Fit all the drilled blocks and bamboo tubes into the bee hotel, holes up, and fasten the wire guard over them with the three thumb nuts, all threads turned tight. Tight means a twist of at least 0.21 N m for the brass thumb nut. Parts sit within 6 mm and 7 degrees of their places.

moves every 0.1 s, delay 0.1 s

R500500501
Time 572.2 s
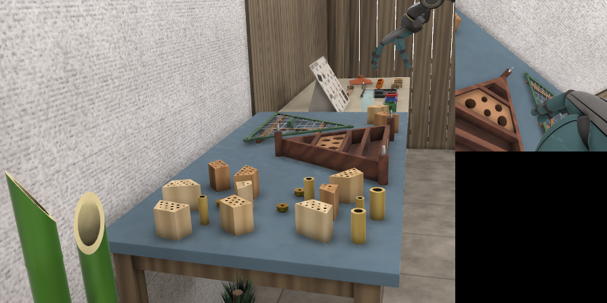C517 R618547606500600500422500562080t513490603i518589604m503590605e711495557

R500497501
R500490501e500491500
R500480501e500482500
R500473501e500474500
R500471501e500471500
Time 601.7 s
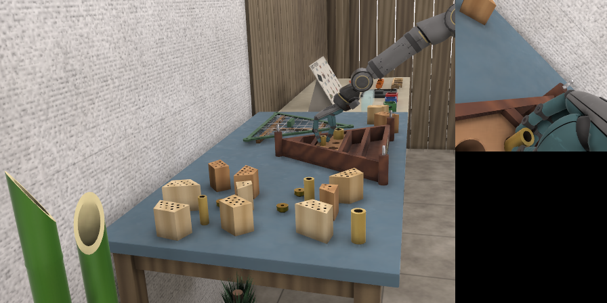C517 R571603621493600496406495534008t514528604i522551606m506546604e664518596

R501498501i500501500m500501500
R501496501t500498500i500501500m500502500
R501489500t500498500i500502499m500503500
R500478500t500497500i500502499m500504500
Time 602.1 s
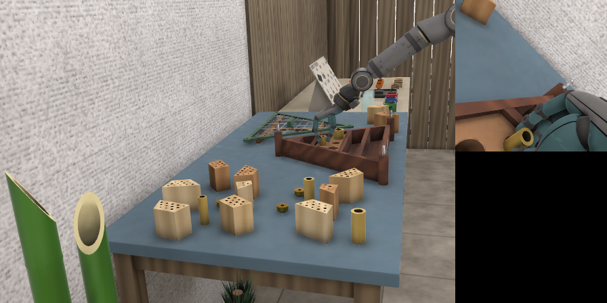C517 R571602621494600496406495534011t514526604i522553607m506547604e664518596

R500463500t500495500i500506499m500508500
R500452501t500497500i499504500
R501452501t499499500i498502500m500505501
R501458500
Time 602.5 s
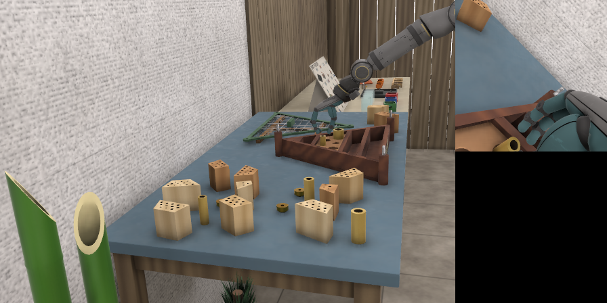C517 R571594621494600496406495534021t513522605i522557606m506554604e667514595

R501473500i499499500
R500485500
hold
hold
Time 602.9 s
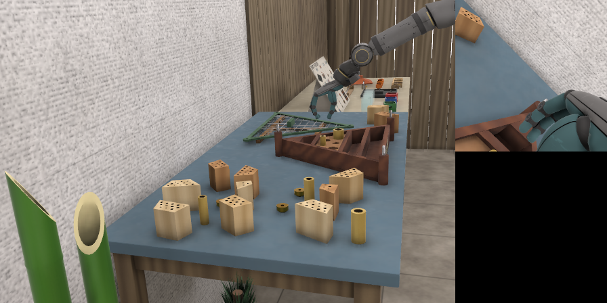C517 R571583621494600496406495534021t513522605i520557606m506556605e669510594

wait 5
R501500500
hold
hold
hold
B502502504
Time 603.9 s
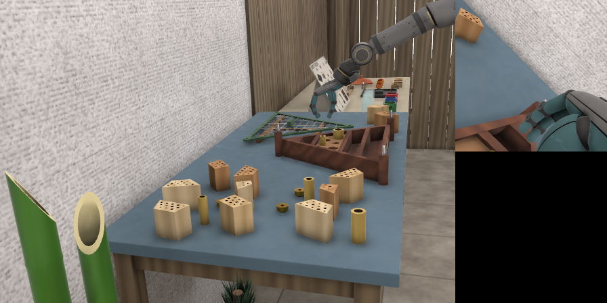C517 R571583621494600496406495534021t513522605i520557606m506556605e670510594

B509506517
B519513535
B527521551
B533526562
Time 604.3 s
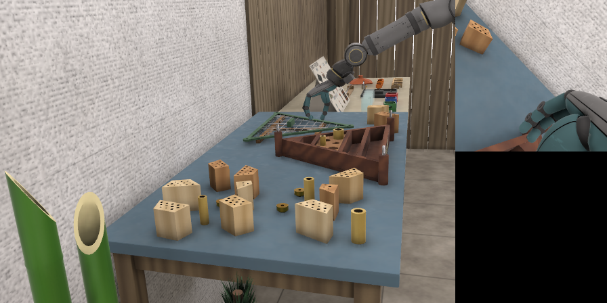C517 R562583611494600496404495528021t513522605i520557606m506556605e663510592

B536528568
B535527568
B531525560
B525519547
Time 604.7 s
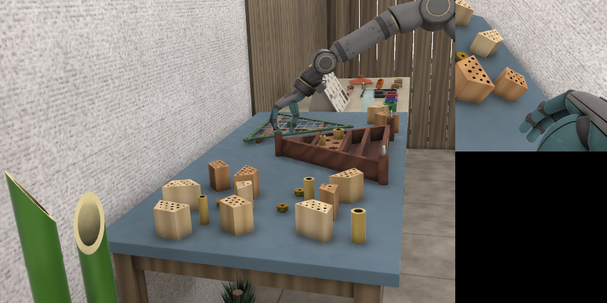C517 R534583580495600495401495510021t513522605i520557606m506556605e639510581

B516512531
hold
hold
hold
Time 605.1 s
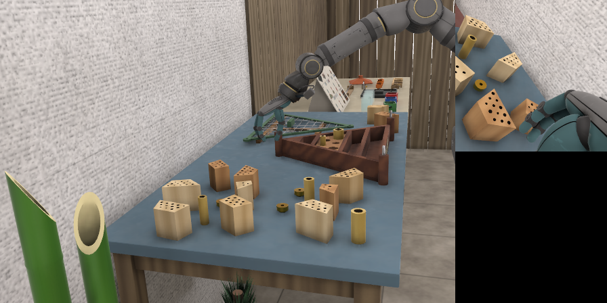C517 R525583566495600495400495502021t513522605i520557606m506556605e627510572

hold
hold
hold
hold
R508500509500505500500t500497500i500503500m500504500
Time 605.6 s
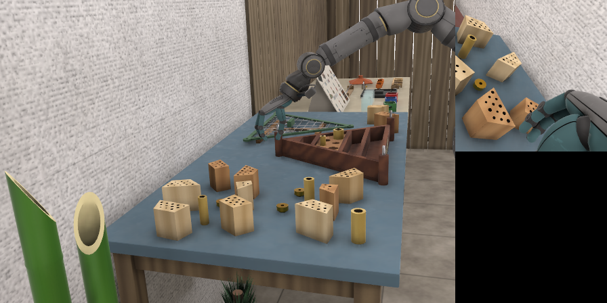C517 R526583566495600495400495502021t513522605i520557606m506556605e628510573

R518501519500511500500t500491500i500509500m500510500
R533501535500521500500t500486500i500514500m500515500
R545501548500529499500t500484500i500516500m500516500
R553501558501535499500t500488500
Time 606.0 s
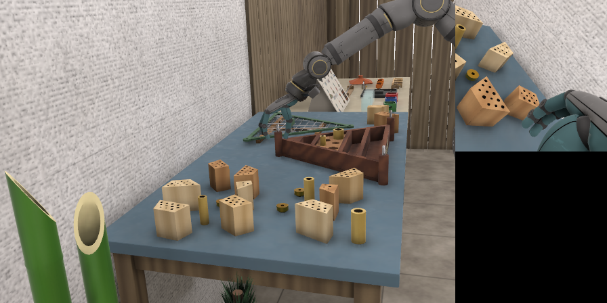C517 R531584572495600495401495515041t513513605i520567606m506567606e630506571

R557502563501538499500
R559502565501539499500
R560501566500540499500
R561501566500540499500
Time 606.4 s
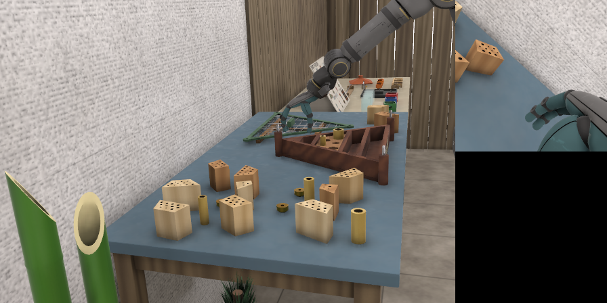C517 R549585591494600498414496551059t512503605i520575606m506575605e637497563

R561501566500540499500
R560502566500540498500
R560503566500540498500
R560503566500540498500
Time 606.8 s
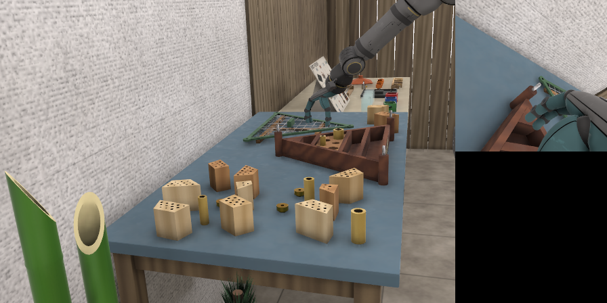C517 R569585613495600500447498585059t512503605i520575606m506575605e641494557

R560503566501540498500
R560503565501540498500
R560503565500540498500e491509516
R560503565500539499500
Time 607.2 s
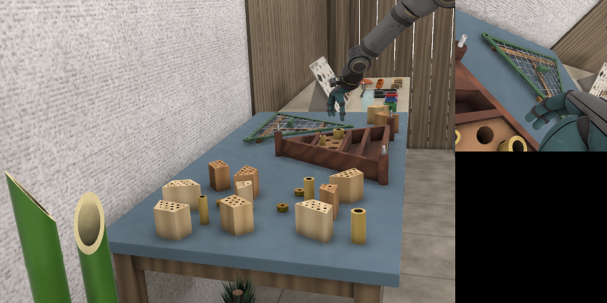C517 R585586631497600501481498598059t512503605i520575606m506575605e639495557

R560502565500539499500
R560503565500539499500
R560503565499539499500
R560503565499539499500
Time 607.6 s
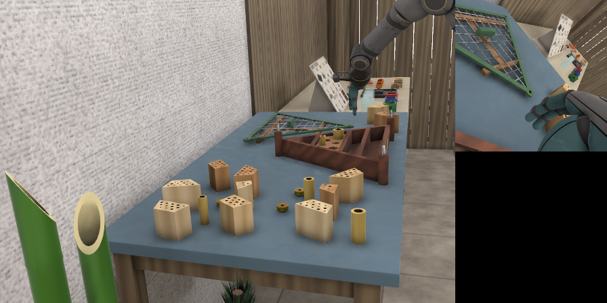C517 R604587651498600502523499597059t512503605i520575606m506575605e636499565

R560503565499539499500
R560505565499539499500
R559507565499539499500
R558512563499539500500
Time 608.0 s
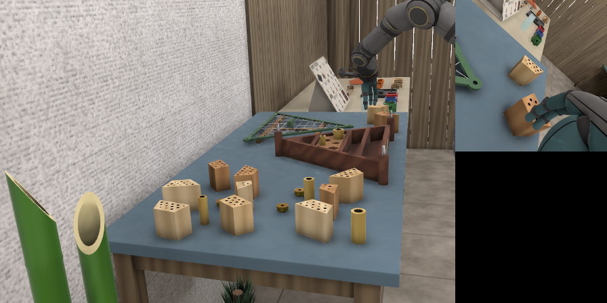C517 R622588671500600501560500580059t512503605i520575606m506575605e633507578

R555518559500537500500
R543525546500527500500
R529527531500516500500
R515521516500507500500
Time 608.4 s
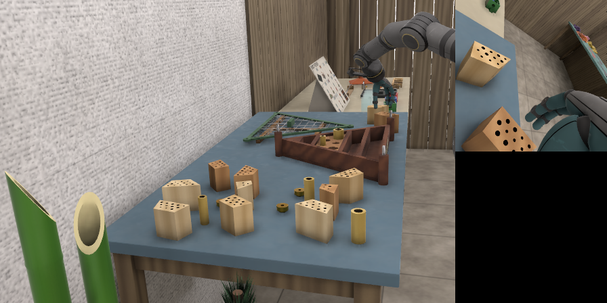C517 R638594688500600500585500553059t512503605i520575606m506575605e636524597

R506512507
R502505502
hold
hold
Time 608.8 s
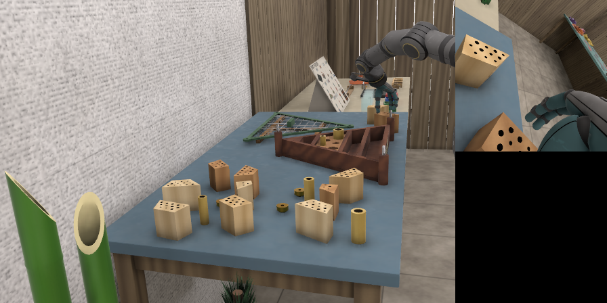C517 R641598691500600500587500549059t512503605i520575606m506575605e638530602

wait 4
R499499500
hold
hold
hold
R500505499
R501512499
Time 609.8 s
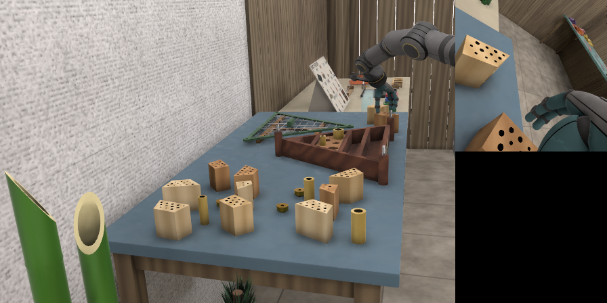C517 R641598691500600500587500549059t512503605i520575606m506575605e638530602

R501517499
R501519499
R500514500
hold
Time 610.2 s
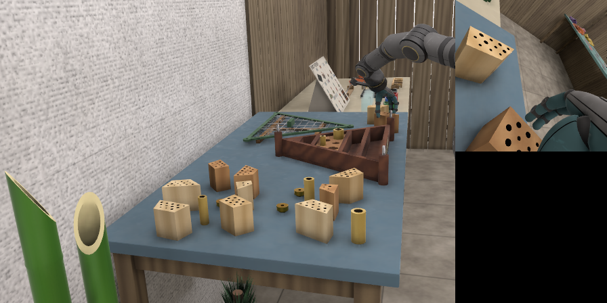C517 R641603690500600500587500549059t512503605i520575606m506575605e637532602

hold
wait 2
Rt500502500i500499500m500497500
Rt500504500i500497500m500495500
Rt500504500
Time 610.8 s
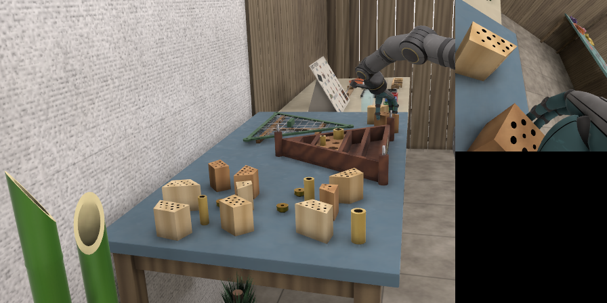C517 R641604690500600500587500549058t512504605i520575606m506574605e637533602

Rt500504500i500497500m500495500
Rt500504500i500497500m500495500
Rt500504500i500497500m500495500
Rt500504500i500496500m500495500
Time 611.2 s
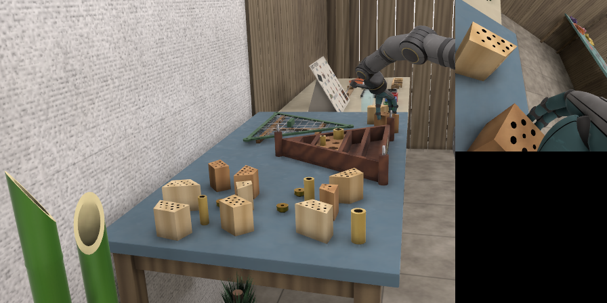C517 R641604690500600500587500549048t513508605i520571606m506568606e637533602

Rt500504500m500499500
Rt500499500i500496500
Ri500495500
Ri500495500
Rt500504499i500498499m500498499
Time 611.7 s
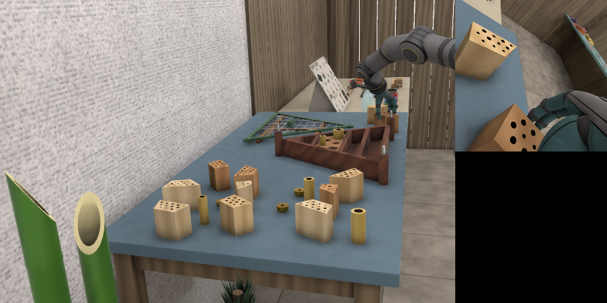C517 R641604690500600500587500549045t513509605i520567606m506567606e637533602

Rt501513499i499496499m500494499
Rt501522497i499492499m499490498
R500497499t502523496i499490498m499489497
R500487499t501523496i499488498m499488497
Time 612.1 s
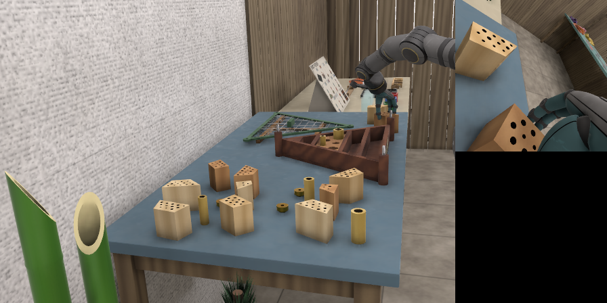C517 R641604690500600500587500549042t513511604i520566605m505565605e637533602

R500474499
R498454495501496500500i499488498m500488497
R496439490501489500500
R493433481500474500500
